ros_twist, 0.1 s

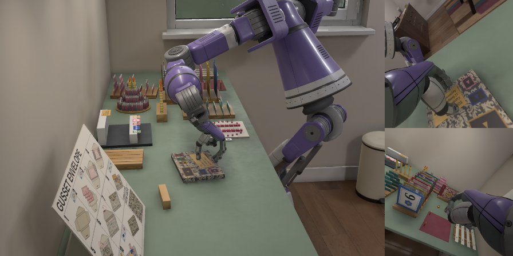R 394 -279 283, 2 14 -99, 81 58 10, 0, tips 33 78 94, 29 110 121, 5 40 64, -10 38 59. L 8 584 47, 23 7 -97, 58 79 19, 44, tips 15 -17 124, 24 -76 126, 6 -76 125, -10 -40 66. Base. Camera -805 1774 730, 55 -75 -37, -81 -59 -1

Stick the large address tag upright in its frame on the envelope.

right_twist: {linear: {x: 0.000, y: 0.000, z: 0.000}, angular: {x: 0.00, y: 0.00, z: 0.00}}
right_gripper: {position: 0.000}
right_thumb: {thumb_x: 0.000, thumb_y: 0.000, thumb_z: 0.000}
right_index: {index_x: 0.000, index_y: 0.000, index_z: 0.000}
right_middle: {middle_x: 0.000, middle_y: 0.000, middle_z: 0.000}
right_ring: {ring_x: 0.000, ring_y: 0.000, ring_z: 0.000}
left_twist: {linear: {x: 0.011, y: 0.005, z: -0.015}, angular: {x: 0.00, y: 0.00, z: 0.00}}
left_gripper: {position: 0.044}
left_thumb: {thumb_x: 0.000, thumb_y: 0.000, thumb_z: 0.000}
left_index: {index_x: 0.000, index_y: 0.000, index_z: 0.000}
left_middle: {middle_x: 0.000, middle_y: 0.000, middle_z: 0.000}
left_ring: {ring_x: 0.000, ring_y: 0.000, ring_z: 0.000}
cmd_vel: {linear: {x: 0.000, y: 0.000}, angular: {z: 0.00}}
